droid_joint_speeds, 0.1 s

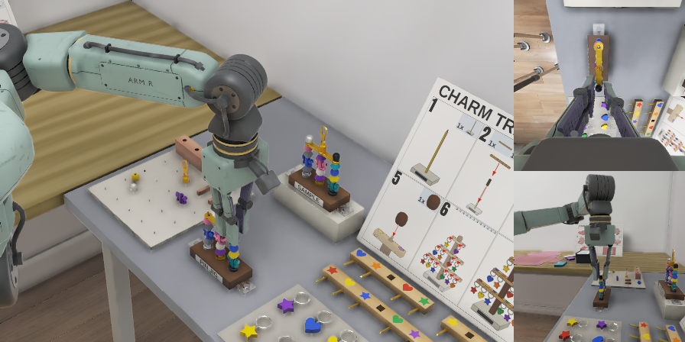R joints -45 98 79 122 -103 -94 -153, 607 -115 109, 0 0 -100, 96 -27 0, 15. Torso joints 621. Base. Camera -168 -657 935, 67 43 -61, 56 -83 2

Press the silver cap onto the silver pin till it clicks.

[-0.02, 0.08, -0.17, -0.06, -0.16, -0.11, 0.03, 0.87, 0.000, 0.000, 0.000, 0.00]
